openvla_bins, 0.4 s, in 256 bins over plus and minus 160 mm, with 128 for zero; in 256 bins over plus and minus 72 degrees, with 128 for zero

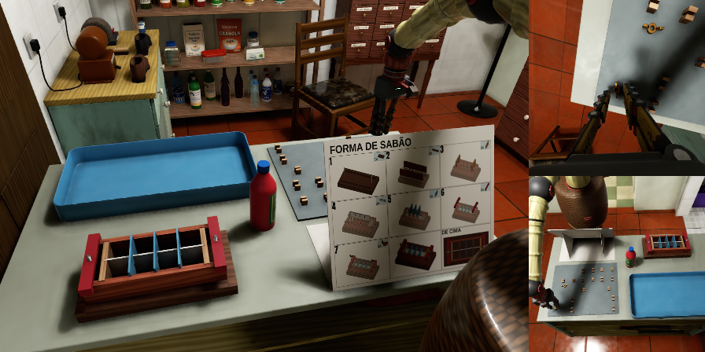R 375 -150 1223, -1 79 61, -87 29 -40, 27. Base. Camera 678, 1 -79 -61

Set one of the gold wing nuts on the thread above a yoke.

129 134 131 128 128 128 53 128 128 128
